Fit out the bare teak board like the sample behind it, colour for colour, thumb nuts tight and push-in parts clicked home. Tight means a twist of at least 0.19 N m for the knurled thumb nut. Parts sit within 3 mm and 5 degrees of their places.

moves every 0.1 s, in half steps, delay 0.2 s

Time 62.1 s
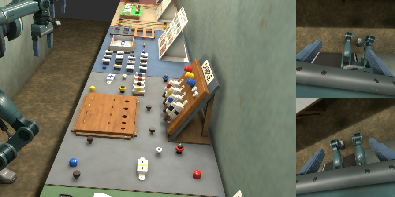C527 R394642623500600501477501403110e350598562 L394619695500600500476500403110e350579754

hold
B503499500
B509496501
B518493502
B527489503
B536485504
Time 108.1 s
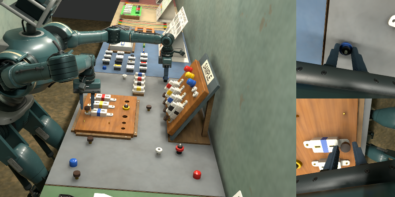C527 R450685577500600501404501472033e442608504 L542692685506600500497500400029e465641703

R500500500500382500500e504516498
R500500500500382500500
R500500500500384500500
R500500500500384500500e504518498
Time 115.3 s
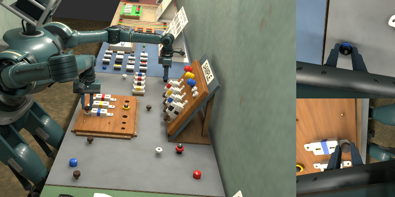C527 R450685576500600500400500500022e442608504 L542692685506600500497500400029e465641703

R501502503501618498500e492472512
R501502503501618498500
R501502503501616498500
R501502503501616498500e491470518
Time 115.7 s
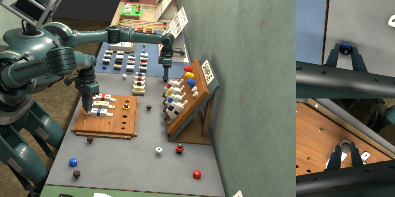C527 R450685576499600501438499579022e441602507 L542692685506600500497500400029e465641703

R502502501500618500500
R502502501500618500500
R502502501500618500500
R502502501500618500500e485464526
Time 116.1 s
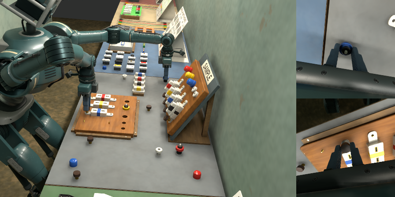C527 R450686577500600501522499597022e438596510 L541692685506600500497500400029e465641703

R502502501500618500500
R502502501500608500500
R500502500500568500500
hold
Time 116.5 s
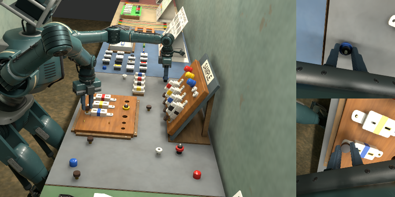C527 R450686577500600501590500543022e435588515 L541692685506600500497500400029e465641703

hold
hold
R500500500500450500510
R500500500500400500500
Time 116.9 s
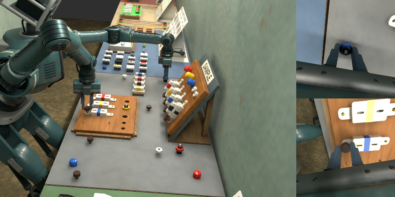C527 R450686577500600501599500514022e434586517 L542692685506600500497500400029e465641703

R500500500501382498500
R500500500500382500500
R500500500498384499500e514528483
R500500500498384499500
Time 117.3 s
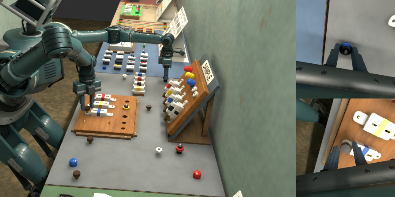C527 R450686577500600501574499567032e437592512 L542692685506600500497500400029e465641703

R500500500500382500500 L500500500
R500502500500382500500e509528487
R500502500500382500500
R500500500500382500500
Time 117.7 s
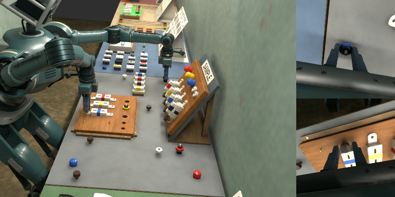C527 R450685577500600501494499600032e440599508 L542692685506600500497500400029e465641703

R500500500500384500500e507522493
R500500500498384499500
R500500500498382499500
R500500500499382502500
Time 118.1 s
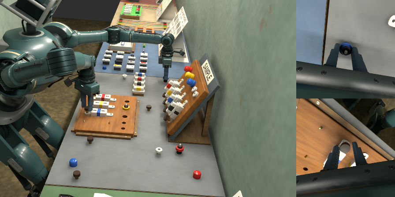C527 R450686577500600501418499557032e441604506 L542692685506600500497500400029e465641703

R500500500499382502500e506520494
R500500500500382500500
R500500500500384500500e504518493
R500500500500384500500
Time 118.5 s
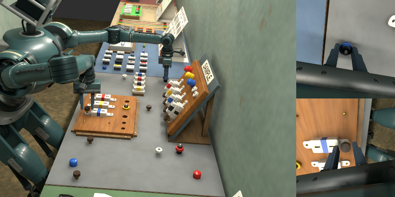C527 R450686577500600501404500472032e443609504 L542692685506600500497500400029e465641703

R500500500500382500500
R500500500499382502500e504516498
R500500500499382502500
R500500500500382500500
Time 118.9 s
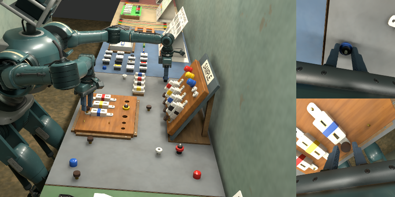C527 R450685577500600501462501407032e444614502 L542692685506600500497500400029e465641703

R500502500500384500500e504514498
R500502500498400499483
R500500500500482500500
R500500500500570500500e498488503
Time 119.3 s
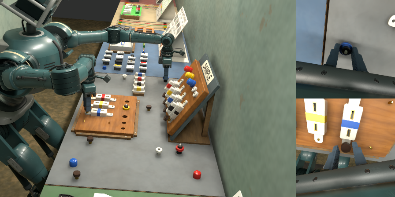C527 R450686577500600501549501413032e445618502 L542692685506600500497500400029e465641703

R499500502500610500500
R499500502500618500500
R499500502500618500492e497480505
R499500502501618498500
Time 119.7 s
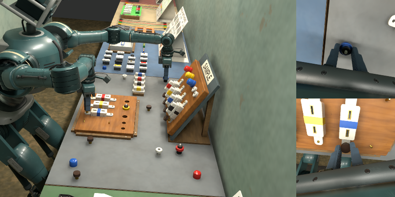C527 R450686577500600501522501402022e445616502 L542692685506600500497500400029e465641703

R499500502501618498500
R499500502503618499500e494478506
R499500502503618499500
R499500502501618498500
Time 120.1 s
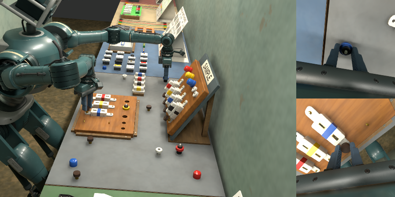C527 R450686576500600500437500422022e444613503 L542692685506600500497500400029e465641703

R501500503501616498500e494478506
R501500503501616498500
R501500503501618498500
R501500503501618498500e492474509
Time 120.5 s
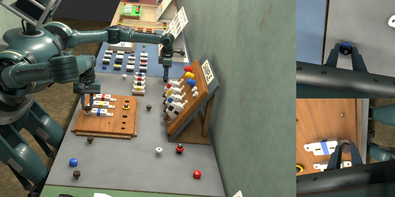C527 R450686576500600500400500500022e443608505 L542692685506600500497500400029e465641703

R501500503501618498500
R501500503501618498500
R501500503499616497500e492470516
R502500501499616497500
